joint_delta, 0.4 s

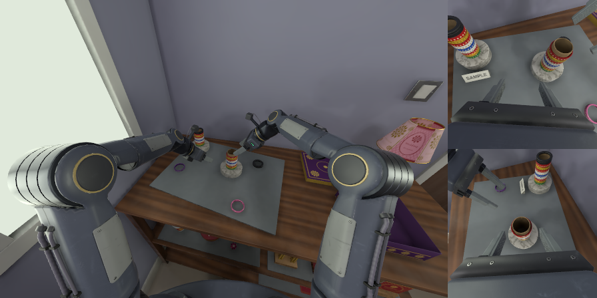R joints -12 37 -3 67 19 60 112, 614 -51 168, 24 60 -76, 92 -38 0, 72. L joints -23 28 -22 90 25 35 125, 601 117 122, 50 -40 -77, -63 -78 0, 72. Torso joints 372. Base. Camera 59 3 598, 78 3 -62, 3 -100 0

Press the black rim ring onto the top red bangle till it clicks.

R575524494497523481441500
